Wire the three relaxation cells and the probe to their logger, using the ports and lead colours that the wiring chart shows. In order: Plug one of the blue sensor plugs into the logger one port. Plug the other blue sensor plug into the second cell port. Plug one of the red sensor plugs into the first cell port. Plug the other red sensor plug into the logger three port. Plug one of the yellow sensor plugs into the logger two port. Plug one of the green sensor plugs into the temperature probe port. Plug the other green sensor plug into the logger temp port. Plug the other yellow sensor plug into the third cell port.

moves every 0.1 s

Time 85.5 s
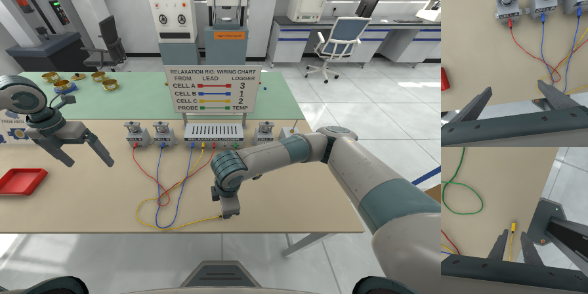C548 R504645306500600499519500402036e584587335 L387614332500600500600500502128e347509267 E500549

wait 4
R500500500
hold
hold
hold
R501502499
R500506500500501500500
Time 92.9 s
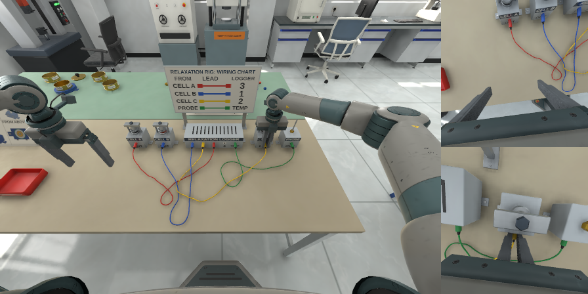C548 R554654392501600497600499502012e610567331 L387614333500600500600500502128e346509267 E500549

hold
hold
R500499499502500501500
R500499498
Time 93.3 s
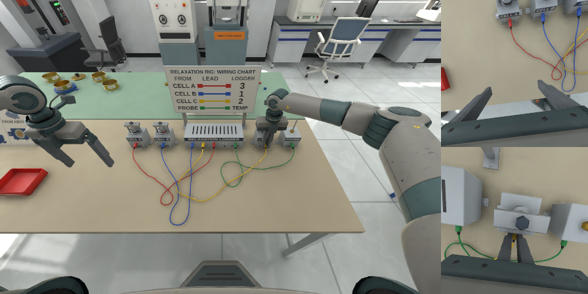C548 R555654392501600498600499502012e610567331 L387614332500600500600500502128e346509267 E500549

R500499497
R500499497
hold
hold
R500499497500500500520
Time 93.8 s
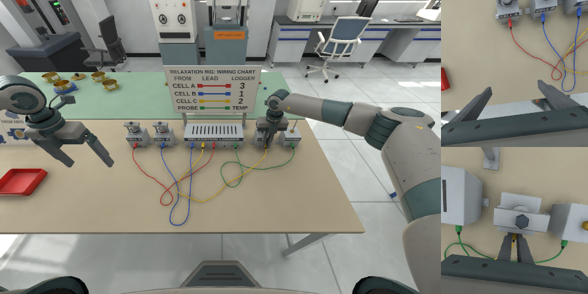C548 R554654391500600500600500502012e611567330 L387614332500600500600500502128e346509266 E500549

hold
hold
hold
R501498498
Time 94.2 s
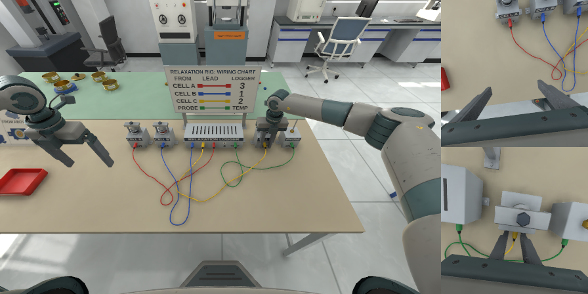C548 R554654391500600500600500502032e611567330 L387614332500600500600500502128e346510267 E500549

R501496495
R501488487
R501477476
R500463465
